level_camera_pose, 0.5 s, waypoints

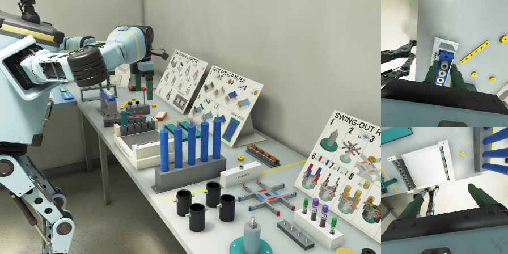R -174 415 1353, 0 100 0, 45 0 -89, 110. L -465 582 1973, -1 100 0, 88 1 47, 30. Base. Camera 1508, 0 38 93, 100 0 0
R456604588500600500545500411110 L384646743499600500588501547030 B500500500

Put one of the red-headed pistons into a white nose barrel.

L388639728500600500565500576026
